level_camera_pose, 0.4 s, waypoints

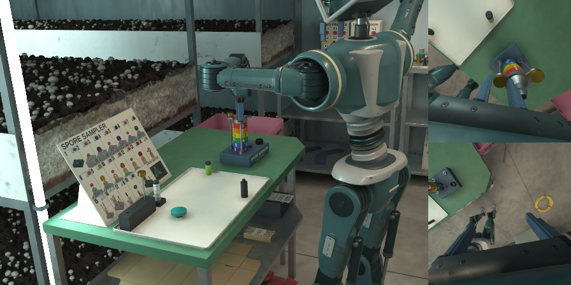R 454 337 2135, 0 100 0, 72 0 70, 110. L 67 589 1935, 1 100 0, -14 0 99, 31. Base. Camera 1653, -2 34 94, 100 6 0
R614584784500600500572500570110 L517647734501600500486500599031 B500500500

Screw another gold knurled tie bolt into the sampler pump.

L517647734500600500433500575031
